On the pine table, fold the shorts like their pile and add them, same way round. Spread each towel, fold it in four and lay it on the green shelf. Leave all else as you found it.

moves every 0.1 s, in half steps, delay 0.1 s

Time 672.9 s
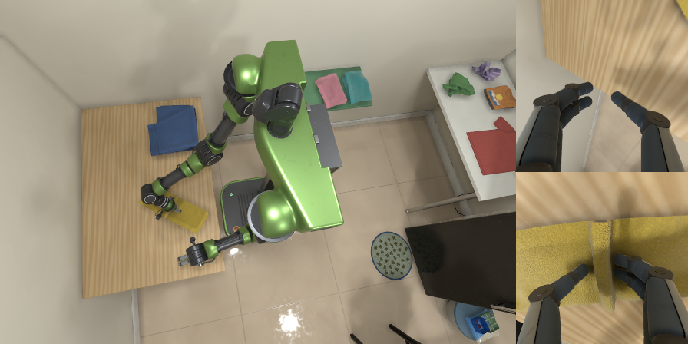C572 R416875311498600501410498545033t500474645i512524646m488524646e470791363 L444845245442579481575561525026t500522646i512479646m488479646e543801284

Rt500504500i500495500m500495500
Rt500504500i500495500m500495500
Rt500504500i500495500m500495500
Rt500505500i500495500m500495500
Ri500495500m500495500
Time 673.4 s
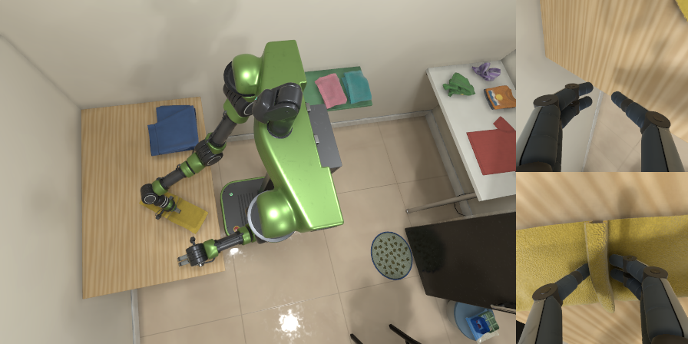C572 R416875311498600501410498545023t500478645i512517647m488518647e470791363 L444845245442579481575561525026t500522646i512479646m488479646e543801284

Rt500505500i500495500m500495500
Rt500505500i500495500m500495500
R505506503t500506500i500494500m500494500
Rt500506500i500494500m500494500
Rt500501499i500493499m500493499
Rt500502499i500497499m500497499
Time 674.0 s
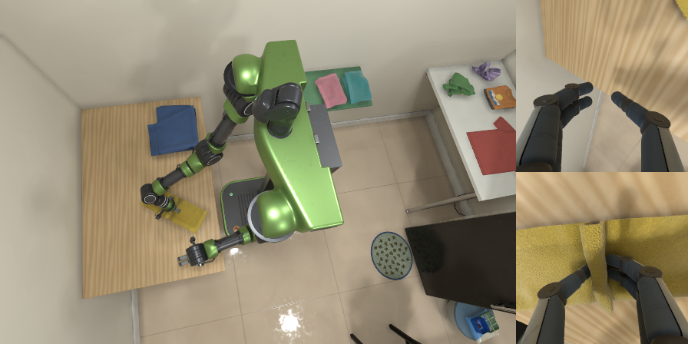C572 R415875311498600501411498545014t500483646i512514648m488514648e470791363 L444845245442579481575561525026t500522646i512479646m488479646e543801284

Rt500514494i500488495m500489495
Rt500526488i500480491m500480491
Rt500532482i500474487m500474487
hold
hold
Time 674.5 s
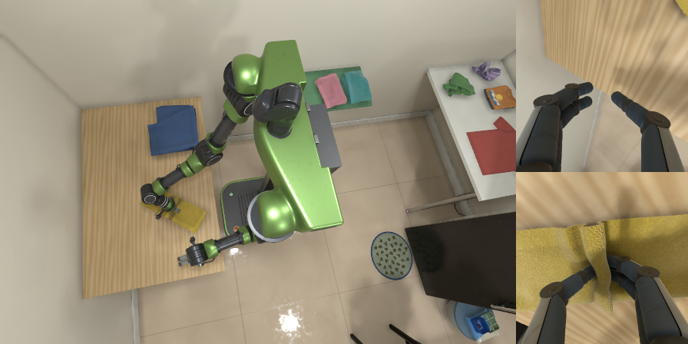C572 R415875311498600501411498545006t500488644i512510646m488511646e470791363 L444845245442579481575561525026t500522646i512479646m488479646e543801284

hold
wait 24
R505490503500500502500
R505474503501500506500
R505456503504498509500
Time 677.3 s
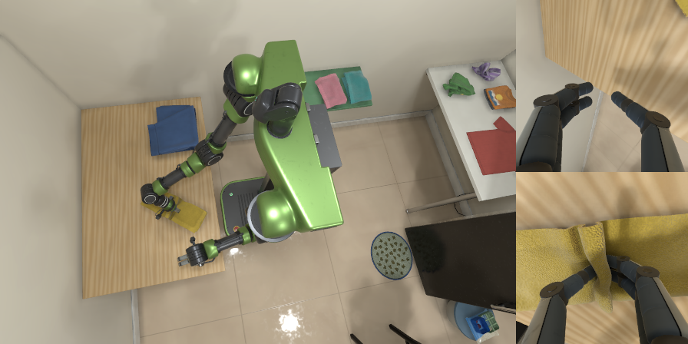C572 R416875312497600502411497545005t500488644i512510646m488511646e470792363 L444845245442579481575561525026t500522646i512479646m488479646e543801284

R500446502505498513500
R498438502507494517500
R497438505510492520500t500527484
R495436505511490524500
